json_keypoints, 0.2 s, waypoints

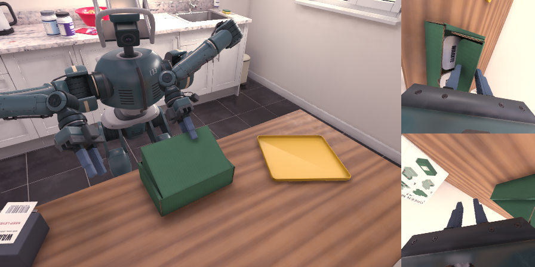R 514 -257 1014, 83 11 -55, -48 65 -58, 25. L 473 44 980, 78 2 -63, 63 1 78, 33. Base. Camera 1009 -261 1473, -67 42 -61, 51 86 3
{"right": {"points": [415.1, -270.3, 1079.9, 525.0, -271.5, 1026.8, 503.6, -242.2, 1000.7]}, "left": {"points": [379.4, 41.3, 1055.5, 489.5, 43.8, 1000.8, 456.1, 43.3, 959.5]}, "base": [0.0, 0.0, 0.000]}

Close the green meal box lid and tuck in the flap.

{"right": {"points": [415.0, -270.8, 1079.7, 524.9, -271.8, 1026.5, 503.5, -242.3, 1000.6]}, "left": {"points": [380.9, 41.8, 1056.8, 492.9, 44.3, 1003.7, 452.7, 43.7, 955.7]}, "base": [-0.4, -0.1, 0.000]}
